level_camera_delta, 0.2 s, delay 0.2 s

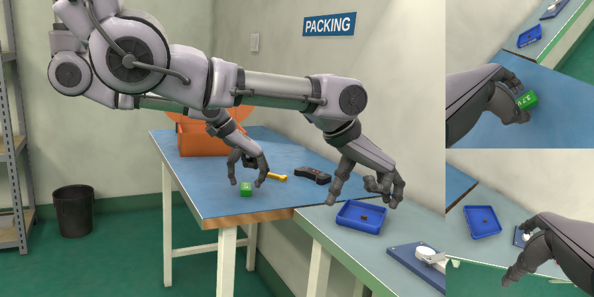R 272 273 618, 0 100 0, 100 0 8, 96, tips 15 -12 123, 26 105 124, 5 106 125, -11 40 66, -27 37 60. L 73 342 872, -1 100 0, -100 -1 1, 47, tips 15 -16 124, 23 -78 126, 5 -77 125, -11 -40 66, -27 -38 59. Base. Camera 377, 1 28 96, 100 -4 0

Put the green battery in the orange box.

R500500500t500500500r500501499l500500500 L500517501500500500485t500494500i499510500m500508500r500500500l500500499 B500500500
